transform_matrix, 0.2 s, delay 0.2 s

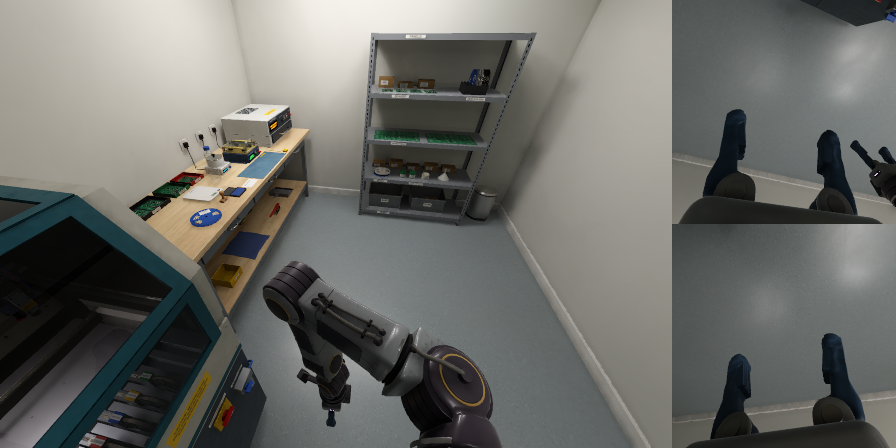R 204 -307 157, 0 0 -100, 0 -100 0, 72. L 309 -43 307, 0 0 -100, 0 -100 0, 72. Base. Head -83 38. Camera 170 -86 955, 9 -78 -62, -99 -12 0
right matrix: 1.000 0.000 0.001 0.204 0.000 -1.000 0.000 -0.307 0.001 0.000 -1.000 0.157; gripper: 0.072
left matrix: 1.000 0.000 0.000 0.309 0.000 -1.000 0.001 -0.043 0.000 -0.001 -1.000 0.307; gripper: 0.072
base: 0.000 0.000 0.000
head: -1.452 0.665

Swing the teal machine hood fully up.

right matrix: 1.000 -0.001 0.000 0.204 -0.001 -1.000 -0.001 -0.306 0.000 0.001 -1.000 0.157
left matrix: 1.000 0.000 0.000 0.309 0.000 -1.000 0.000 -0.042 0.000 0.000 -1.000 0.307
base: 0.006 0.011 -0.055
